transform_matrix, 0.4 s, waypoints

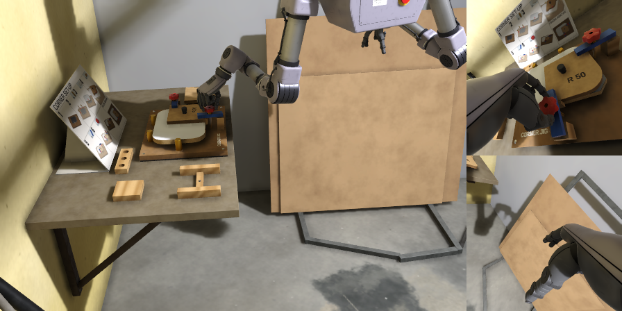R 385 -324 207, 0 -1 -100, 100 8 0, 96, tips 15 -12 123, 26 105 124, 5 106 126, -11 40 66, -27 38 59. L 380 437 89, -1 0 -100, -6 -100 0, 19, tips 14 -23 124, 22 -68 125, 5 -44 71, -11 -40 64, -27 -38 57. Base. Camera -1295 975 876, 81 -30 -50, -38 -93 -5
right matrix: -0.084 0.996 0.003 0.385 0.996 0.084 -0.009 -0.324 -0.009 0.002 -1.000 0.207; gripper: 0.096; thumb: 0.015 -0.012 0.123; index: 0.026 0.105 0.124; middle: 0.005 0.106 0.126; ring: -0.011 0.040 0.066; little: -0.027 0.038 0.059
left matrix: 0.998 -0.061 -0.006 0.380 -0.061 -0.998 0.000 0.437 -0.006 0.000 -1.000 0.089; gripper: 0.019; thumb: 0.014 -0.023 0.124; index: 0.022 -0.068 0.125; middle: 0.005 -0.044 0.071; ring: -0.011 -0.040 0.064; little: -0.027 -0.038 0.057
base: 0.000 0.000 0.000

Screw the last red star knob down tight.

right matrix: -0.084 0.996 0.003 0.384 0.996 0.084 -0.008 -0.324 -0.009 0.002 -1.000 0.207; thumb: 0.016 -0.012 0.123; index: 0.026 0.105 0.125; middle: 0.005 0.105 0.126
left matrix: 0.831 -0.557 -0.001 0.380 -0.557 -0.831 0.005 0.439 -0.003 -0.004 -1.000 0.089; gripper: 0.004; thumb: 0.019 -0.055 0.113; index: 0.020 -0.038 0.113; middle: 0.005 -0.044 0.066; ring: -0.011 -0.040 0.059; little: -0.027 -0.038 0.054
